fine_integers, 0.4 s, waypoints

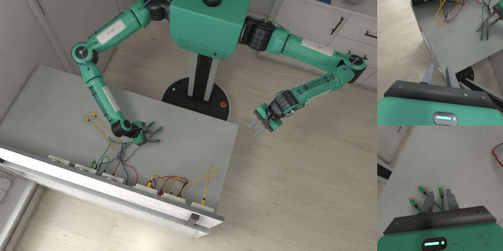R 565 -109 67, -26 59 -76, 92 40 -1, 32. L 475 342 323, 27 -29 -92, -57 -82 9, 31. Base. Camera 1031 149 1468, -39 -7 -92, -30 95 6
56549,-10881,6651,-13766,-20930,-4939,3247,47455,34202,32271,27735,-8363,5183,3064,0,0,0

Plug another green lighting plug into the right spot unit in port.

56310,-10344,5489,-13805,-20938,-4935,2947,47503,34212,32243,27736,-8363,5183,3064,-23,2,-3
